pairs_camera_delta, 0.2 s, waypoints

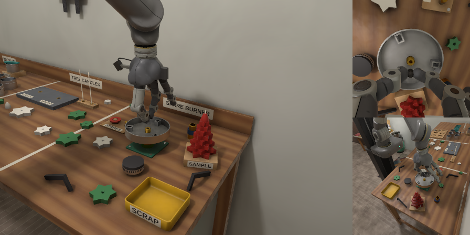R -84 -11 759, -2 87 49, 43 -43 79, 6, tips 0 -17 175, 30 108 169, 0 12 177, -30 108 170. Camera 1239, 5 -90 -43

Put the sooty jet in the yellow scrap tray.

position x=+9 y=-25 z=-41 rotation rx=-0.5 ry=+9.4 rz=+4.6 grip=-6 thumb thumb_x=+0 thumb_y=+14 thumb_z=-6 index index_x=+0 index_y=-8 index_z=+5 middle middle_x=+0 middle_y=-20 middle_z=-9 ring ring_x=+0 ring_y=-4 ring_z=+2
